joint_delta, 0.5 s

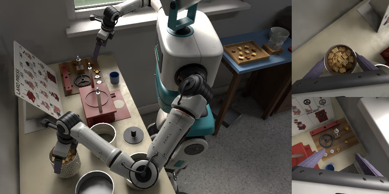R joints 50 79 -53 128 -115 84 66, 421 -370 163, 32 -11 -94, -33 -94 0, 128. L joints 50 46 -50 97 -123 86 25, 543 263 93, 27 -7 -96, -23 -97 0, 110. Torso joints 375. Base. Camera 284 798 997, -8 -69 -72, -100 8 4

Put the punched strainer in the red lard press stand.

R499501500501500499501500 L617429504573566656540485 B500500500
